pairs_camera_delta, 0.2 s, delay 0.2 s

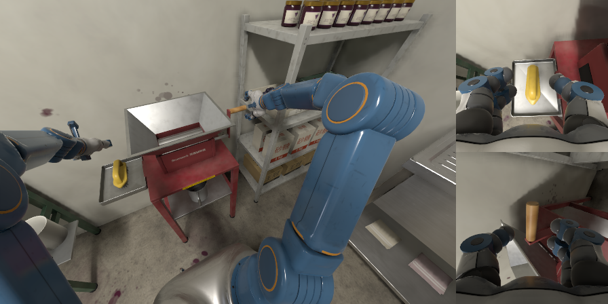R 99 -217 725, -42 -12 90, 26 94 24, 48, tips 0 -36 116, 15 35 118, -15 35 118. L -525 -14 596, -33 2 94, 89 -32 32, 48, tips 0 36 116, 15 -35 117, -15 -35 117. Camera 1360, 0 -69 -72

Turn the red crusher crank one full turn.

R: position x=-22 y=-6 z=+47 rotation rx=+0.0 ry=+0.0 rz=-0.1 grip=-1 thumb thumb_x=+0 thumb_y=+0 thumb_z=+0 index index_x=+0 index_y=+0 index_z=+0 middle middle_x=+0 middle_y=+0 middle_z=+0 | L: position x=+0 y=+0 z=+0 grip=+1 thumb thumb_x=+0 thumb_y=+0 thumb_z=+0 index index_x=+0 index_y=+0 index_z=+0 middle middle_x=+0 middle_y=+0 middle_z=+0
